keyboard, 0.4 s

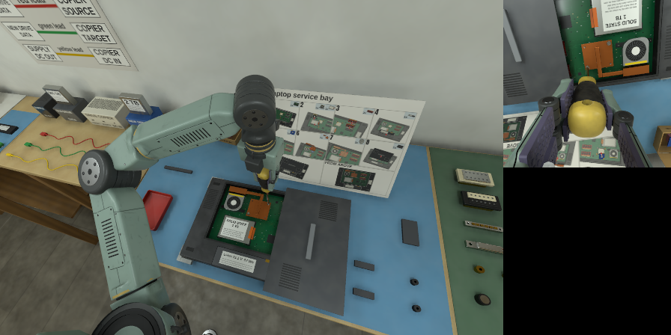R -25 498 293, 0 100 1, -91 0 42, 31. Base. Camera 1562, -10 83 55, 99 12 0

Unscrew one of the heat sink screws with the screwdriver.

> a1 w1 e49 x31
